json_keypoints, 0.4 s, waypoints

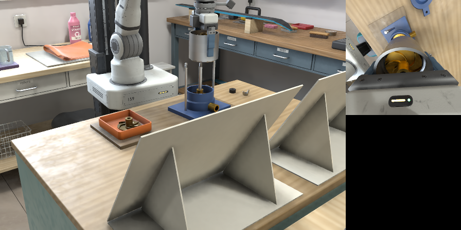R 524 69 236, 0 0 -100, 98 -22 0, 98. Camera 1540 -668 532, -79 48 -39, 52 85 0
{"arm": {"points": [523.8, 69.0, 355.7, 465.9, 81.7, 235.8, 581.4, 56.1, 235.6]}}

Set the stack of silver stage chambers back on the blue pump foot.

{"arm": {"points": [510.4, 69.3, 349.9, 458.2, 80.8, 230.1, 561.7, 57.8, 229.7]}}
